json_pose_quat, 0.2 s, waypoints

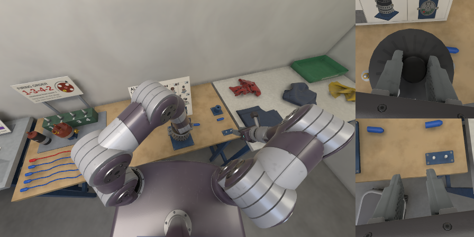R 341 -337 225, 52 19 -83, 35 -94 0, 33. L 419 -21 204, 58 1 -81, 1 -100 0, 35. Base. Head 0 58. Camera 10 -2 884, 53 0 -85, 0 -100 0
{"right": {"position": [0.341, -0.337, 0.225], "rotation": [0.051, -0.941, -0.168, -0.288], "gripper": 0.033}, "left": {"position": [0.419, -0.021, 0.204], "rotation": [0.003, -0.952, -0.002, -0.306], "gripper": 0.035}, "base": [0.000, 0.000, 0.000], "head": [-0.001, 1.011]}

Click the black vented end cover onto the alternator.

{"left": {"position": [0.419, -0.021, 0.201], "gripper": 0.025}}
